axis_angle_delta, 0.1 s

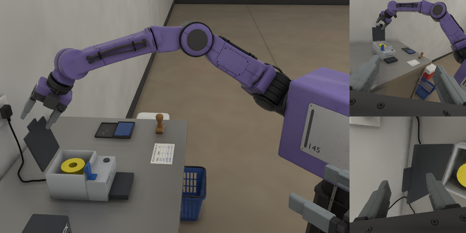R 642 -644 1148, 47 -38 -80, -74 32 -59, 63. L 428 86 1243, -4 -100 -7, -100 3 7, 94. Camera 901 277 1639, -56 -66 -49, -76 65 -1

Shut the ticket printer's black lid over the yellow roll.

right position: 0.4 -0.3 -2.2; rotation: 0.69 0.06 -0.73 2.1; gripper: 6.0
left position: 0.0 0.0 0.0; rotation: 0.12 -0.51 -0.85 0.1
